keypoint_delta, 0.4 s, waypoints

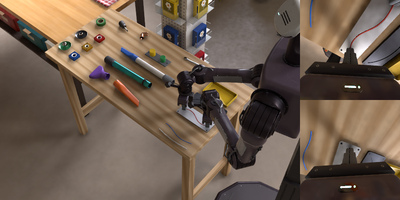R 89 1615 1284, -1 100 0, 28 0 96, 1. L 198 1616 1170, 0 100 0, 23 0 97, 1. Base. Camera 2487, -4 77 64, 100 5 0

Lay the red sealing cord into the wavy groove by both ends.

R500500500497501490503501511 L500501500502499510497499489 B500500500
